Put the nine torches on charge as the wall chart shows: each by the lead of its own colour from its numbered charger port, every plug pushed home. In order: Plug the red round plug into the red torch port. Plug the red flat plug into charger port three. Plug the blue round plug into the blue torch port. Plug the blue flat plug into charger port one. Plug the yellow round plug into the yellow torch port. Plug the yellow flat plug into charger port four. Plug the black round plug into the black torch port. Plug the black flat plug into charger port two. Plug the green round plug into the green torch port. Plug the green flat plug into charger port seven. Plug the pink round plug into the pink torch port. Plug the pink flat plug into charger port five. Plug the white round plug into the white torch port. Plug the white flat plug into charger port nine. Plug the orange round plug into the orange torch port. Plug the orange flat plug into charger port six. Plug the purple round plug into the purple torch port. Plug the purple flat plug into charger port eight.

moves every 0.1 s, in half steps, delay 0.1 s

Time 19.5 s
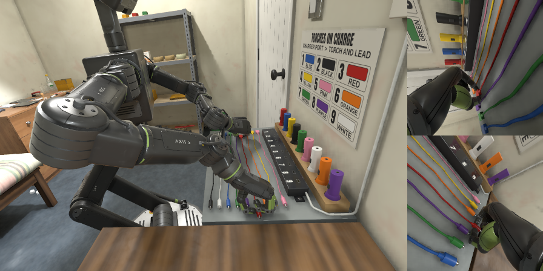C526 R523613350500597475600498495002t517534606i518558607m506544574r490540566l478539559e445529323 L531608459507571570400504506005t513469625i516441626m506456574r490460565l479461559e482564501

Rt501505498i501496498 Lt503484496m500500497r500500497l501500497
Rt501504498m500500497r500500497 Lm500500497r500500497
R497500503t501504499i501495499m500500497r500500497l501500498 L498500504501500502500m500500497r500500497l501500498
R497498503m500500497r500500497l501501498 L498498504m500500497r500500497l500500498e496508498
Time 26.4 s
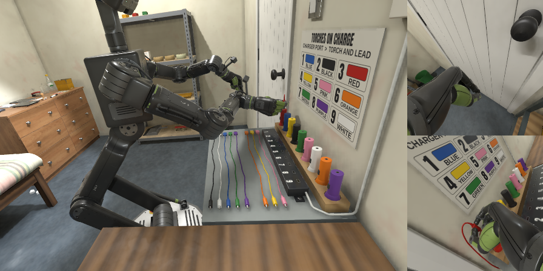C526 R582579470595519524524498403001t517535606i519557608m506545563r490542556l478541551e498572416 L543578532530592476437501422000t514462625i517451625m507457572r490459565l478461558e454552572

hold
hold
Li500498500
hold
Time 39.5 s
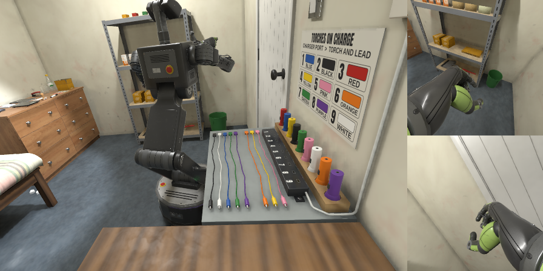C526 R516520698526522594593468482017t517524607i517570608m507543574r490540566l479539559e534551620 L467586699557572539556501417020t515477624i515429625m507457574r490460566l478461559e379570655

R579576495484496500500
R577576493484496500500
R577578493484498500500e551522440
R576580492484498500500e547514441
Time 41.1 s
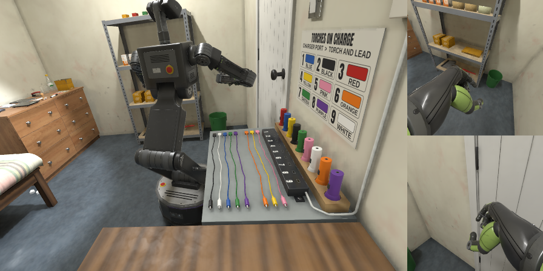C526 R552601676515568571594467512017t517524606i517570608m507543574r490540566l479539559e560570574 L467586699557572539556501417020t515477624i515429625m507457574r490460566l478461559e380570655

R514598460482496500500e500510474
R514600460482494500500e498512478
R513598459479494499500e495512481
R511598457479496499500e493514485
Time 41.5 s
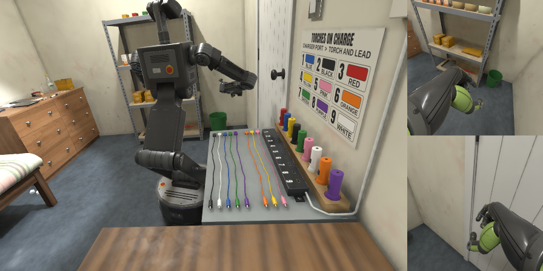C526 R555623667512578562593470520017t517524606i517570608m507543574r490540566l479539559e560572568 L467586699557572540556501417020t515477624i515429625m507457574r490460566l478461559e380570655

R509594451480496501500e493512485
R508588444480496501500
R505578431482496500500
R501572419482496500500
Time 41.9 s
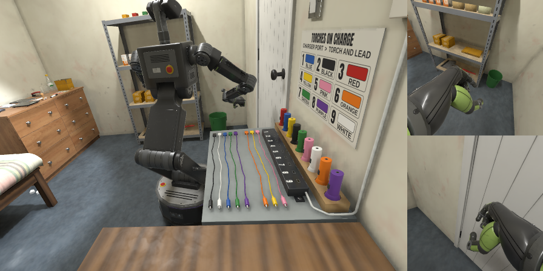C526 R557644656510586550593474527017t517524606i517570608m507543574r490540566l479539559e558575564 L467586699557572540556501417020t515477624i515429625m507457574r490460566l478461559e380570655

R500568415482496500500
R498568416482496500500e501502473
R498568416482494500500e499502477
R500570415482496500500e497506477
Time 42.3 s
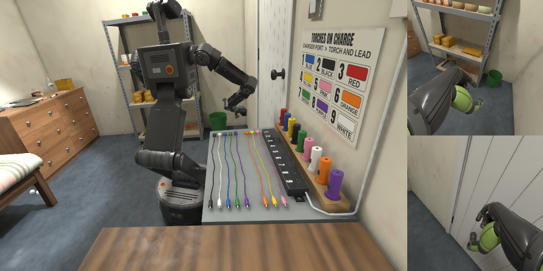C526 R557660637508592538592478534017t517524606i517570608m507543574r490540566l479539559e558576557 L467586699557572540556501417020t515477624i515429625m507457574r490460566l478461559e380570655

R498570416482496500500
R498568416482496500500
R499564413482496500500
R496560410483496501500
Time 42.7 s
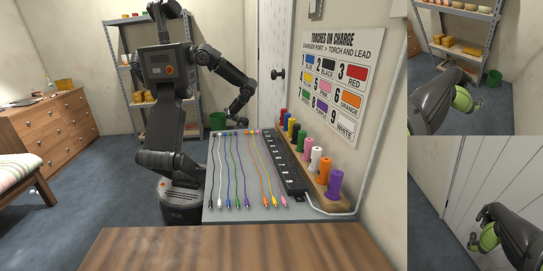C526 R557675619507596525590483539017t517524606i517570608m507543574r490540566l479539559e557578552 L467586699557572540556501417020t515477624i515429625m507457574r490460566l478461559e380570656

R495550406483496501500e494504477
R493542400483496498500e497500477
R493540397483496498500e495502475
R493540400484496500500
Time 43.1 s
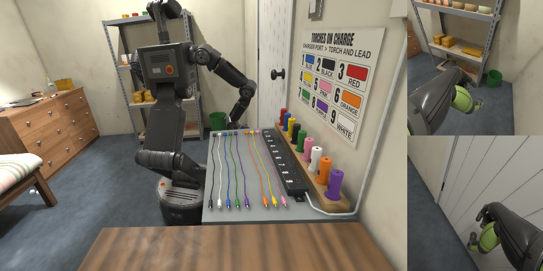C526 R556687598507599513589488544017t517524606i517570608m507543574r490540566l479539559e555579547 L467586699557572540556501417020t515477624i515429625m507457574r490460566l478461559e380570656

R493540400484496500500
R492538398484496500500
R492538398483498501500
R493536407484498500500e484512484
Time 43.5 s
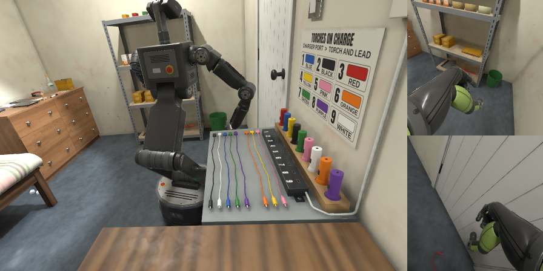C526 R554695576506600502588494548017t517524606i517570608m507543574r490540566l479539559e552581541 L467586699557572540556501417020t515477624i515429625m507457574r490460566l478461559e380570656

R494522443490498500500e489508496
hold
R499498498499500498500
hold
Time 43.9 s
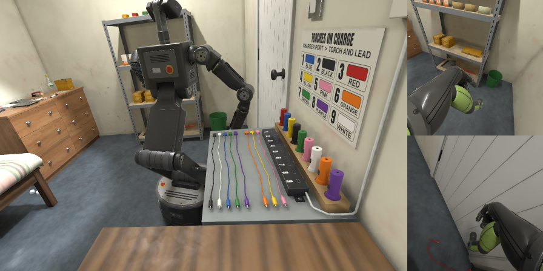C526 R553700565506600496587497549017t517524606i517570608m507543574r490540566l479539559e550582539 L467585699557572540556501417020t515477624i515429625m507457574r490460566l478461559e380569655

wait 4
R498498501
hold
hold
hold
R498506481497500500500
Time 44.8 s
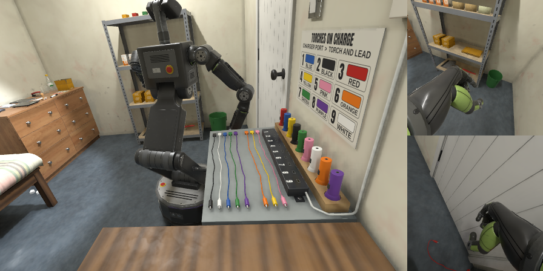C526 R553700566506600496587497549017t517524606i517570608m507543574r490540566l479539559e550582539 L467586699557572540556501417020t515477624i515429625m507457574r490460566l478461559e380570655

R496512467494498499500
R497508474
hold
hold
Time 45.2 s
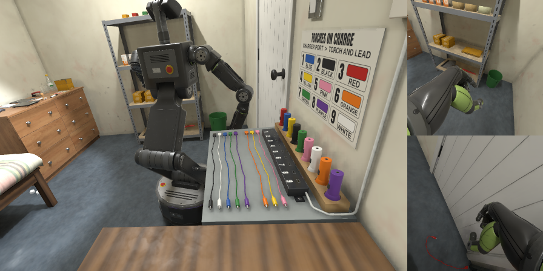C526 R553702561506600494587498549017t517524606i517570608m507543574r490540566l479539559e548583538 L467585699557572540556501417020t515477624i515429625m507457574r490460566l478461559e380570655

hold
R500500500 L498500501
R500504500e503506500 L497506500e500508500
R497512500e503514500 L499512498e500516500
R497518500e503520500 L499520498e500522500
R500524500e500526500 L498524501e500526500
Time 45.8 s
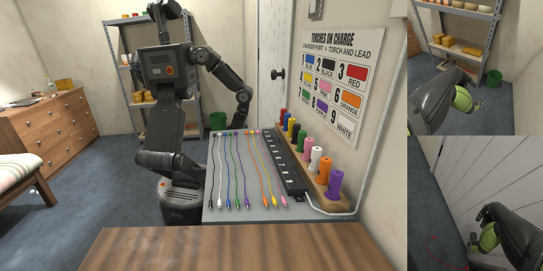C526 R553703561506600493587498549017t517524606i517570608m507543574r490540566l479539559e548585538 L467587699557572540556501417020t515477624i515429625m507457574r490460566l478461559e380571655

R500532500e502532499 L497532500e500534500
R499538498e502540499 L497538500e500540500
R497544500e498544501 L497544500e500544500
R500548500e494548502 L498550501e499546498
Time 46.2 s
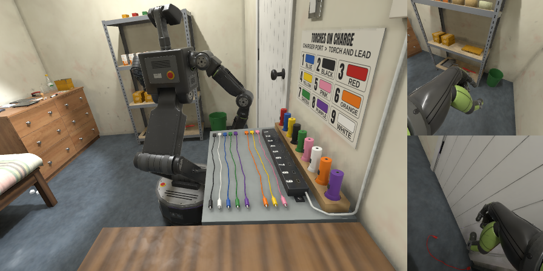C526 R553711561506600494587498549017t517524606i517570608m507543574r490540566l479539559e548592538 L467594699557572540556501417020t515477624i515429625m507457574r490460566l478461559e380578655

R498550501e494548502 L497550500e500546497
R500544500e497546500 L499546498e500546497
R500540500e500542500 L500542500e500544500
R500540500e500542500 L498542501e500542500
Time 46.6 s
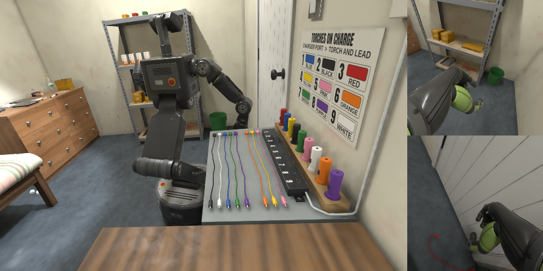C526 R553721561506600494587498550017t517524606i517570608m507543574r490540566l479539559e547602538 L467605699557572540556501417020t515477624i515429625m507457574r490460566l478461559e379588655

R500542500e500542500 L498542501e500542500
R500542500e500542500 L497542500e500544500
R500538500e502540499 L500538500e501542502
R498538501e500540500 L498540501e500542500
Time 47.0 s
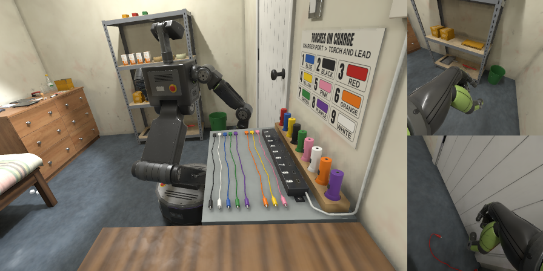C526 R553731561506600494587498549017t517524606i517570608m507543574r490540566l479539559e547612538 L467615699557572540556501417020t515477624i515429625m507457574r490460566l478461559e379598655

R500538500e500540500 L498540501e500540500
R500538500e500540500 L497538500e500540500
R500536500e502538499 L498536501e501540502
R500540500e500542500 L498542501e500542500
